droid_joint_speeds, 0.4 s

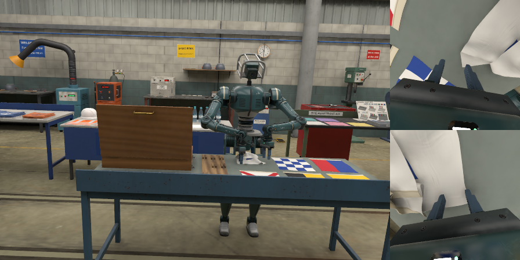R joints 50 28 -83 94 55 -81 -23, 399 -91 4, -1 0 -100, 100 0 -1, 48. L joints 54 30 -82 101 53 -84 4, 417 95 47, 9 1 -100, -91 -40 -9, 48. Torso joints 483. Base. Camera 2496 -443 663, -98 0 -20, -1 100 3

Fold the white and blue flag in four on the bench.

[0.00, 0.00, 0.00, 0.00, 0.00, 0.00, 0.00, 0.57, -0.11, -0.06, 0.12, 0.07, 0.02, -0.16, 0.61, 0.57, 0.000, 0.000, 0.000, 0.000]
